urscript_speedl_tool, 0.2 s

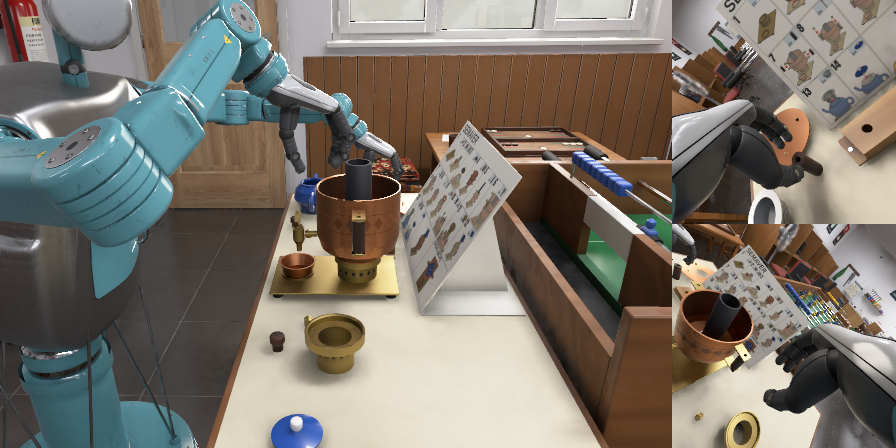R -31 222 753, 8 100 3, 95 -8 31, 37, tips 15 21 124, 24 73 125, 7 73 125. L 115 440 1282, 6 100 0, -100 6 3, 36, tips 15 -21 124, 24 -72 125, 6 -72 125. Base. Camera 529, 0 40 92, 100 1 0

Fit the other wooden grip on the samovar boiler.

speedl(in_tool([0.000, 0.000, 0.000, 0.00, 0.00, 0.00]), a=5) # right
rq_move(155) # right
set_thumb([0.000, 0.000, 0.000]) # right
set_index([0.000, 0.000, 0.000]) # right
set_middle([0.000, 0.000, 0.000]) # right
speedl(in_tool([-0.002, -0.003, 0.025, 0.00, 0.00, 0.00]), a=5) # left
rq_move(159) # left
set_thumb([0.000, 0.000, 0.000]) # left
set_index([0.000, 0.000, 0.000]) # left
set_middle([0.000, 0.000, 0.000]) # left
set_base([0.000, 0.000, 0.00])
